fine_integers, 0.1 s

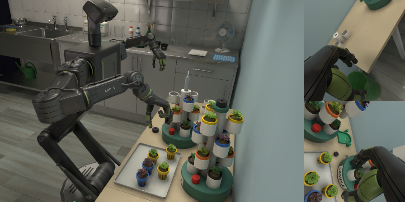R 445 -233 235, 19 -17 -97, 70 71 1, 64, tips 15 7 124, 24 86 125, 6 86 126, -10 41 66, -22 39 59. L 204 538 213, 0 0 -100, -86 50 0, 62, tips 15 -9 125, 24 -85 125, 6 -85 125, -10 -40 66, -21 -39 59. Base. Camera 649 -1027 734, -26 86 -44, 95 32 6
44531,-23294,23466,10968,26844,-1226,6358,1522,730,12445,2371,8574,12546,611,8602,12553,-979,4054,6586,-2153,3928,5932,20372,53765,21270,-15617,27220,-39,6161,1503,-851,12451,2365,-8496,12543,588,-8529,12517,-985,-4008,6619,-2102,-3943,5942,0,0,0

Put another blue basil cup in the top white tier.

43472,-26112,18857,11549,26298,-1523,6349,1529,738,12447,2368,8622,12541,605,8673,12550,-981,4061,6583,-2111,3915,5879,20374,53767,21266,-15621,27227,-27,6180,1514,-796,12451,2363,-8582,12542,584,-8518,12516,-991,-4005,6595,-2073,-3940,5939,-9,-9,0
